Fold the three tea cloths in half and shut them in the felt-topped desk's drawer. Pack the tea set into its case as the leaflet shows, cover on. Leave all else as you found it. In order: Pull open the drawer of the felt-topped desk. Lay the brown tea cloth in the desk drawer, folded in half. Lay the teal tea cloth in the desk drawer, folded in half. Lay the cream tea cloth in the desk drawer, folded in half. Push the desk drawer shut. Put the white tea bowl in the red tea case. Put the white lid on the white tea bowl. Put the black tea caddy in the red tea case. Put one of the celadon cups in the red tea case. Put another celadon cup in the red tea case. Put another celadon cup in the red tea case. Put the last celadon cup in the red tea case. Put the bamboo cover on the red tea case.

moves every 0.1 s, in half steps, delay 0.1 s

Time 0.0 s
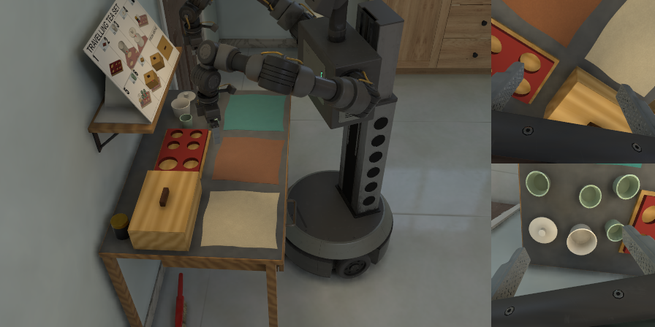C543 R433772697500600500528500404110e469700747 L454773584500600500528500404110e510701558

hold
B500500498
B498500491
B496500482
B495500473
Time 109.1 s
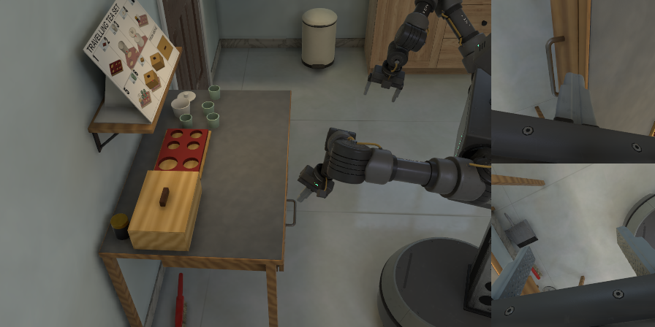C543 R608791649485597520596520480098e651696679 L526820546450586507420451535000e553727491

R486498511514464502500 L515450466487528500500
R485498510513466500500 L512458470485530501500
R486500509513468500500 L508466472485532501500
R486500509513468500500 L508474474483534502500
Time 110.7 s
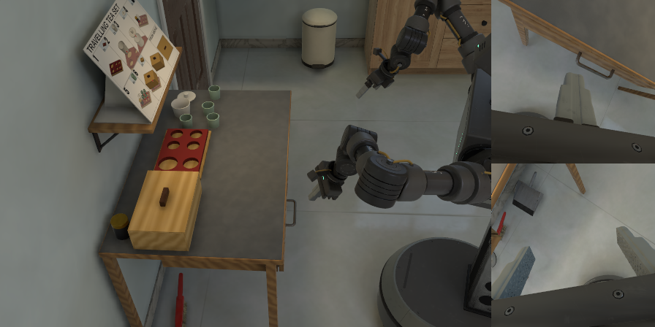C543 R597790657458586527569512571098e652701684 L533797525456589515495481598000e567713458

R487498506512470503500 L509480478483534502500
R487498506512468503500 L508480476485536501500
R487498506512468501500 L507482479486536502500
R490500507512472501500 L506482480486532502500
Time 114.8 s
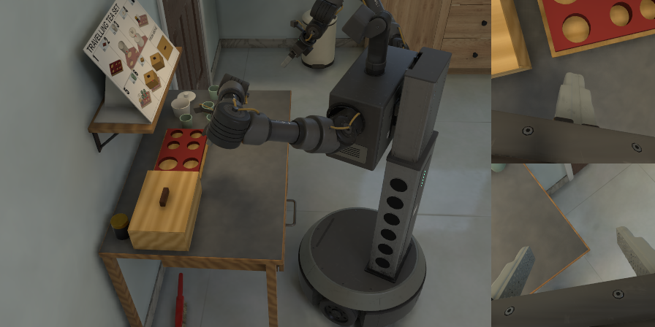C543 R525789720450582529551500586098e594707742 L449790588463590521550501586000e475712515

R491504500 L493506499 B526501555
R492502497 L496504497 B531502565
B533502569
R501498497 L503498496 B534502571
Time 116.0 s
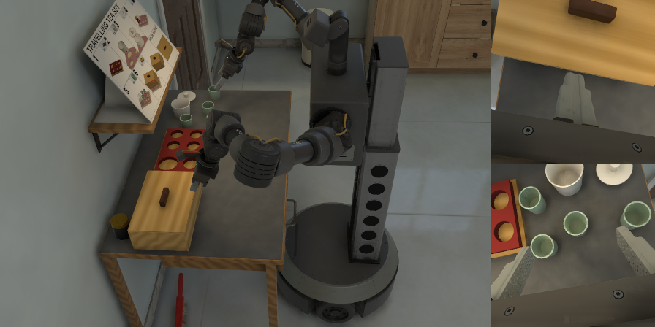C543 R452790686443582506510500600098e506707735 L439790534458591504510500600000e494712479

hold
hold
hold
hold
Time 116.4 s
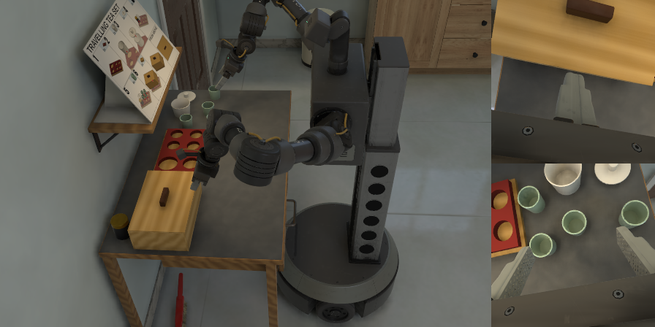C543 R453790687443582506510500600098e507707735 L439790535458591504510500600000e493712479

R492504502
R479510503
R461518503501500502500
R444526505
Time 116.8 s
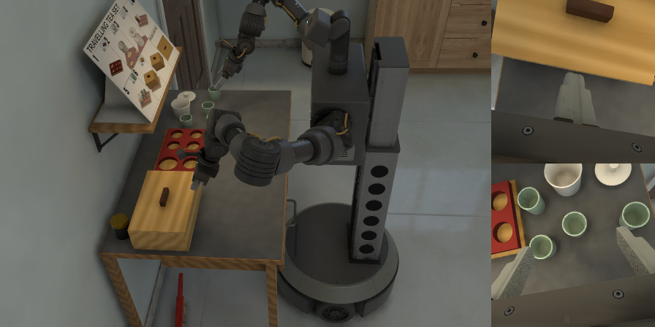C543 R451790687443582506510500600098e506708736 L439790535458590504510501600000e493712479

R429532505500500504500
R419538506
R414540506500498504500e468542493
R412540507500498504500
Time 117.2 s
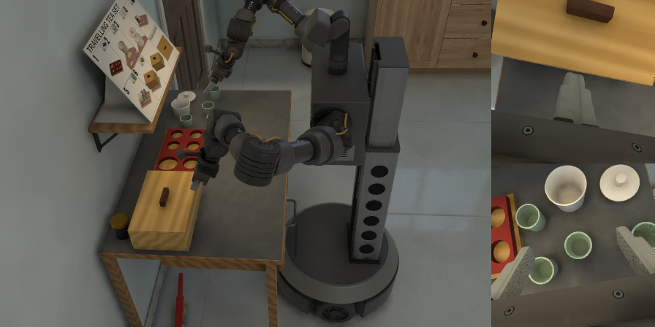C543 R438796688442581506510500599098e500716735 L439790535458590504510501600000e493712479

R417540507
R423538506500500504500
R432538506
R444536505500498504500
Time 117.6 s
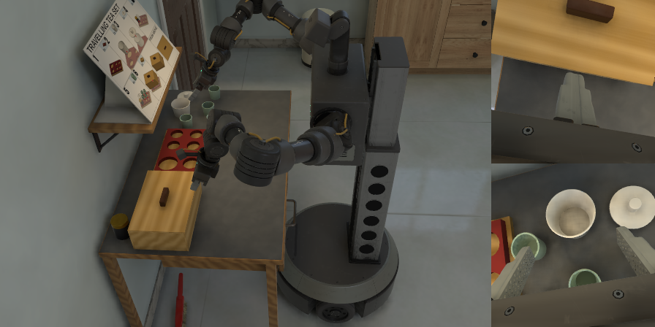C543 R420806689440580506509500600098e492726732 L439790535458590504510501600000e493712479

R459536502
R470536501
R474536501
R477534502e486518489
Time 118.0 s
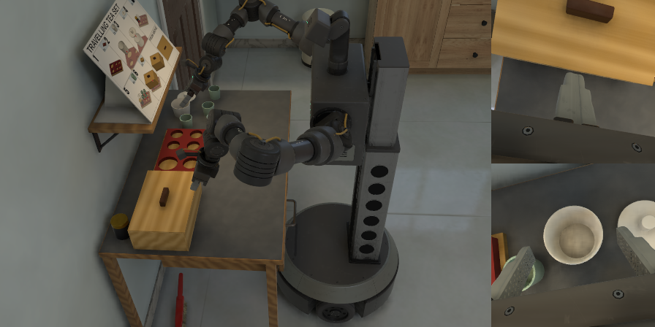C543 R412813690439579505509500600098e489732731 L439790535458590504510501600000e493712479

R480532501e485518487
R483526502
R488520499
R492512502
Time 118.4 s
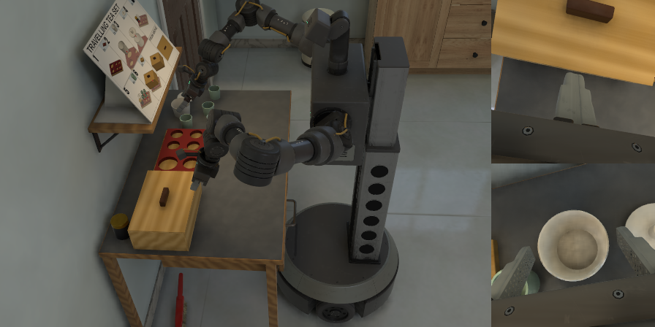C543 R408819691439579505509500600098e486736729 L439790535458590504510500600000e493712479

R496506500
hold
hold
hold
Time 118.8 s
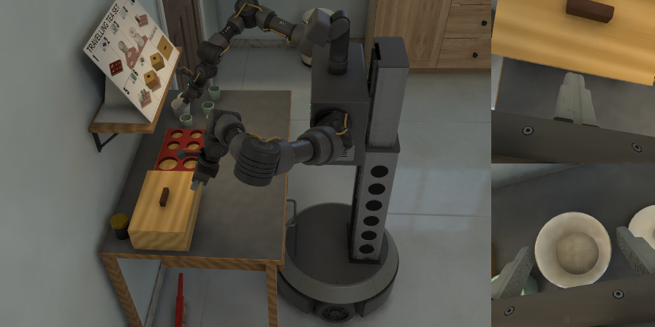C543 R407820690439579505509500600098e486736729 L439790535458590504510501600000e493712479

R502500499500500500496
hold
hold
R500498500500500500496
hold
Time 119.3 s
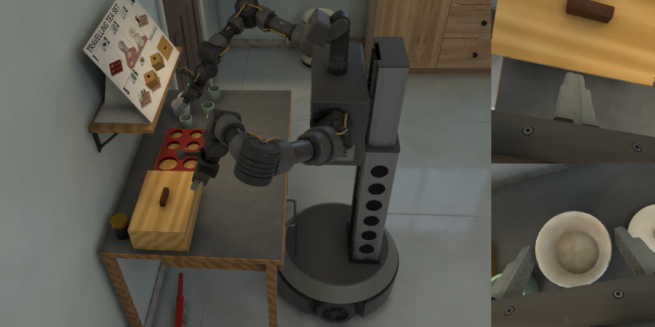C543 R407820690439579505509500600090e486736729 L439790535458590504510501600000e493712479

R500500500500500500496
R500500500
R500500500500500500496
hold
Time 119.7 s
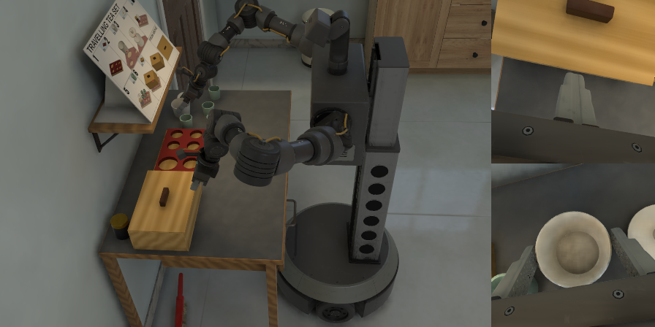C543 R407820690439579505509500600082e486736728 L439790535458590504510501600000e493712479

R500500500500500500496
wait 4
R501494502
R501486502
R503472501
R504460498
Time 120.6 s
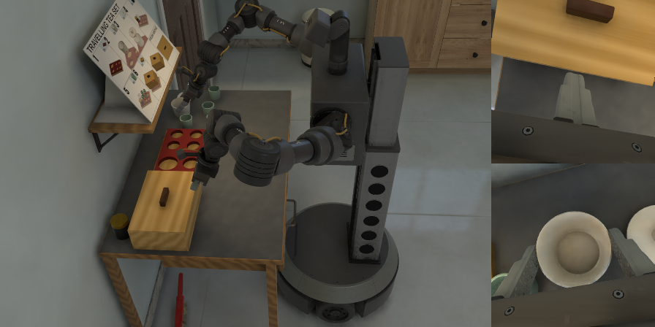C543 R407820691439579505509500600081e486736729 L439790535458590504510501600000e493712479

R505448497
R505446493
R503452479
R501462462
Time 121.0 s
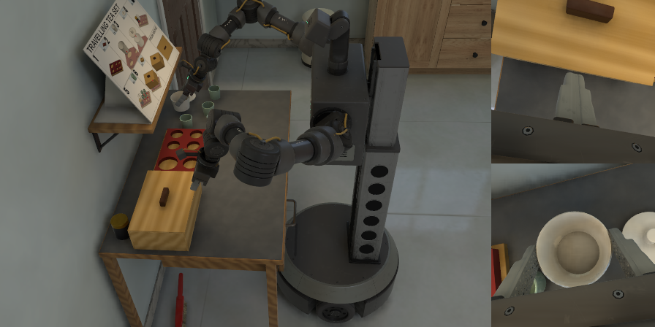C543 R408809690439579505509500600081e488729728 L439790535458590504510501600000e493712479

R499476438500498500500e480474459
R497486419500496500500
R494494405500494500500
R494498401500494500500
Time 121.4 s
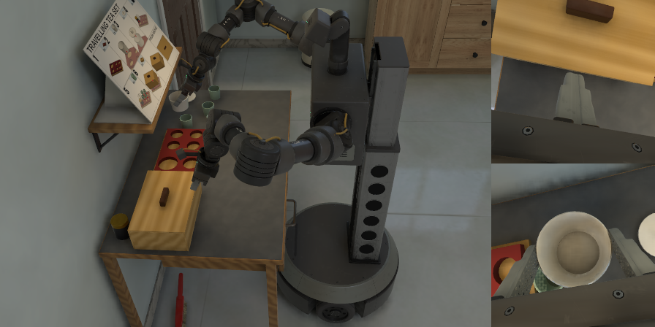C543 R408805679439579504507500600081e485726722 L439790535458590504510501600000e493712479

R494498401500492500500
R496498400500492500500
R496498400500494500500e471496421
R496500400500494500500e474496417
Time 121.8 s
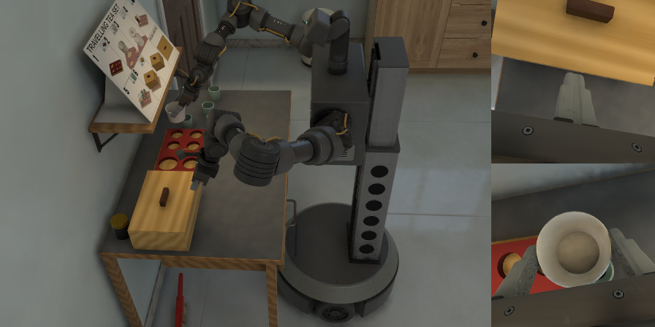C543 R407805660439579501502500600081e477726708 L439790535458590504510501600000e493712479

R494500401501494502500e477498416
R496500400501494502500e480504417
R496498400498494501500e484502417
R496498400498494501500
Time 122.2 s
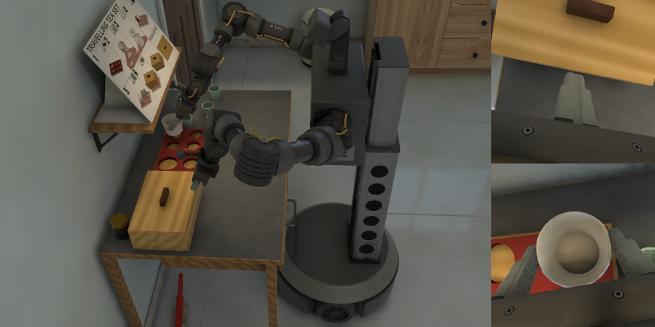C543 R406805640438579499499500600081e473725691 L439790535458590504510501600000e493712479

R494498401500492500500
R495500402500494500500
R495504411500494500500
R497508424
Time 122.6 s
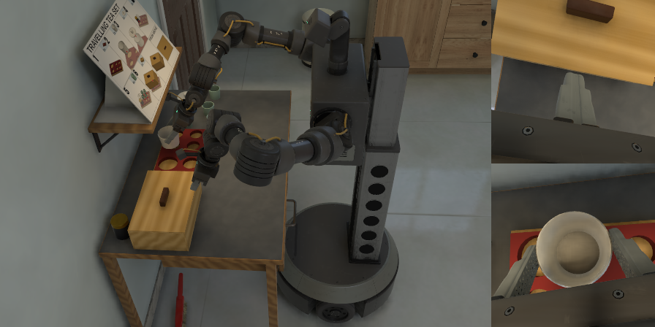C543 R405805618439579496494500600081e470728670 L439790535458590504510501600000e493712479

R495514443
R494518456498498501500
R494522469
R496520478
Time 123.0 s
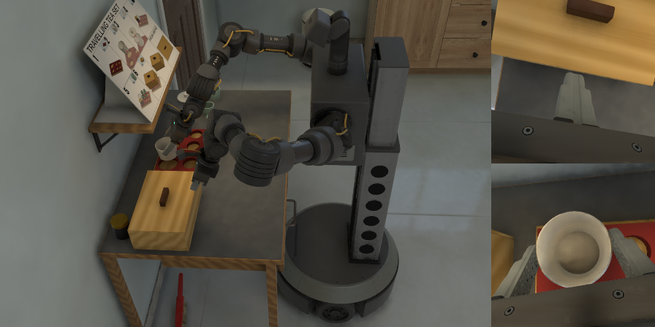C543 R404808606439579495492500600081e470732661 L439790535458590504510501600000e493712479

R498514486
R497510490
hold
hold
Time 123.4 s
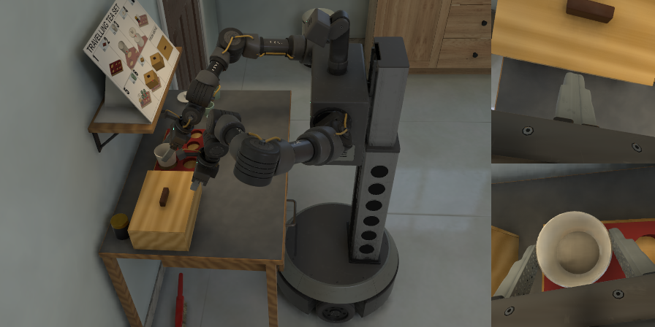C543 R403811604439579495492501600081e470734659 L439790535458590504510501600000e493712479

hold
R502502499
R504506498503500501500
R504510498
R502512499
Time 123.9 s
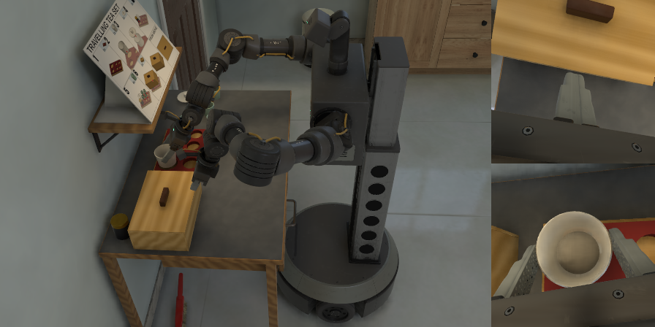C543 R403812603439579495492500600081e470734658 L439790535458590504510501600000e493712479

R500516500
R500516500
R502516499
R502516499
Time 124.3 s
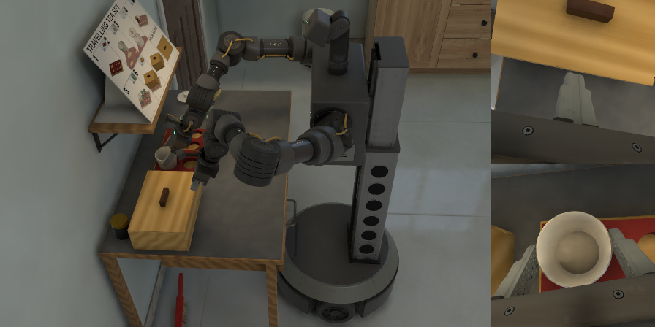C543 R403815603438579496492499600081e470736657 L439790535458590504510501600000e493712479

R502514499
R501508502
R500506500
hold
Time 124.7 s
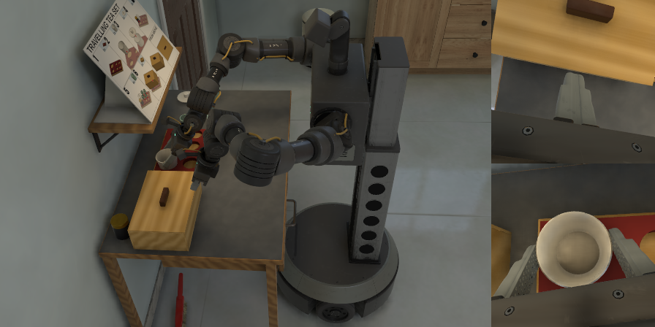C543 R403817603438578495492500600081e469738658 L439790535458590504510501600000e493712479

hold
R500504500500500500514
R500502500500500500513
R500500500
